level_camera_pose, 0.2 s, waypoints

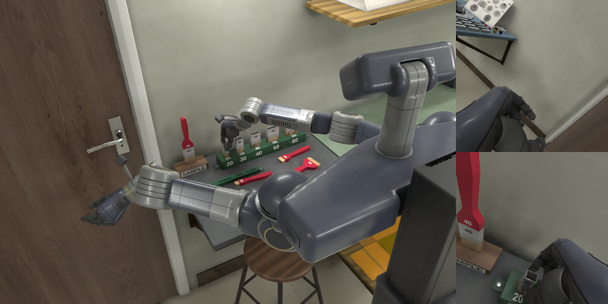R -71 871 1198, -23 97 -8, -37 -1 93, 7, tips 15 31 123, 16 62 126, 6 45 63, -10 43 56, -22 42 51. L -488 841 851, -86 44 24, 24 -4 97, 18, tips 15 -24 125, 16 -70 126, 6 -44 74, -10 -40 66, -21 -39 59. Base. Camera 959, -4 60 80, 100 7 0
R482718549477597492463499593007t500500500i500500500m500500500r500500500l500500500 L378710463414544524524496597018t500500500i500500500m500500500r500500500l500500500 B500500500

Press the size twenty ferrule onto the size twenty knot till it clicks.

R482718549477597492463499593009t500499500i499501500m500499503r500498503l500499502 L378710463414544524524496597017
